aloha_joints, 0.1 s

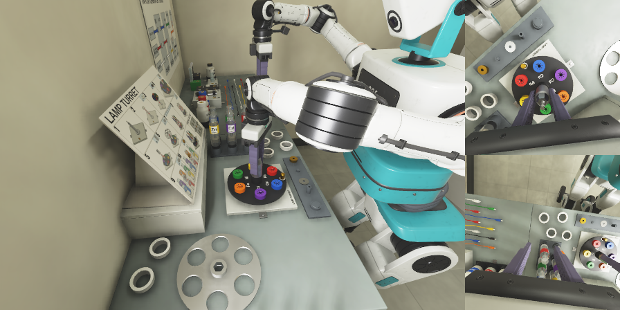R joints 140 56 -121 101 -62 98 -149, 417 -314 247, 0 0 -100, -15 99 0, 60. L joints 108 13 -106 92 -72 78 -126, 438 9 95, 0 0 -100, 36 93 0, 35. Torso joints 292. Base. Camera 452 576 547, 9 -81 -58, -100 -7 -5
[1.891, 0.219, -1.846, 1.606, -1.263, 1.362, -2.199, 0.27, 2.451, 0.975, -2.109, 1.763, -1.084, 1.708, -2.602, 0.47, 0.292, 0.000, 0.000, 0.000]

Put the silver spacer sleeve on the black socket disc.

[1.890, 0.219, -1.847, 1.607, -1.264, 1.361, -2.198, 0.39, 2.452, 0.975, -2.108, 1.763, -1.083, 1.709, -2.602, 0.47, 0.292, 0.000, 0.000, 0.000]
